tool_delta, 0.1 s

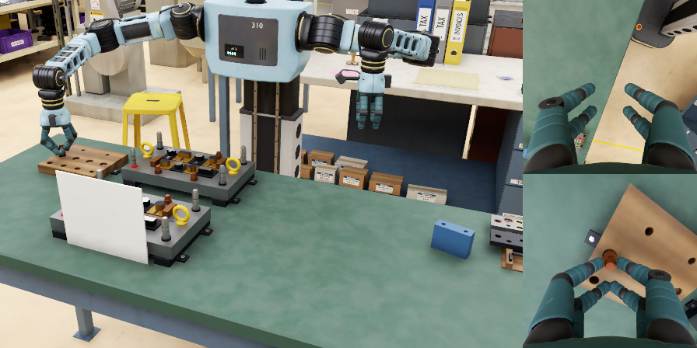R -596 661 1497, 0 100 -1, 99 1 16, 14, tips 19 -15 130, 19 16 131, -19 6 128, -19 -6 128. L 284 498 1336, 1 100 0, 7 0 100, 38, tips 19 27 131, 19 -27 131, -19 -27 131, -19 28 131. Base. Camera 717, 1 44 90, 100 -1 0

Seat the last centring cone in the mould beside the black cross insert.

R499510448500500480487t500512496i500481492m500491496r500509496 L500500500500500500501i500500499m500500500r500500500 B500500500
